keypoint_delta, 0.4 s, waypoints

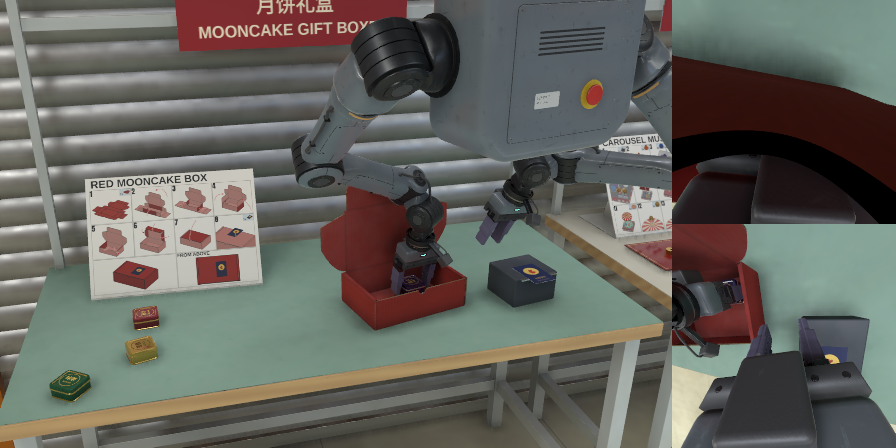R 362 626 1458, -32 91 27, 85 15 51, 41. L 177 753 1461, -11 97 20, 89 0 45, 76. Base. Camera 775, 0 37 93, 100 1 0

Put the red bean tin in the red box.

L495428496
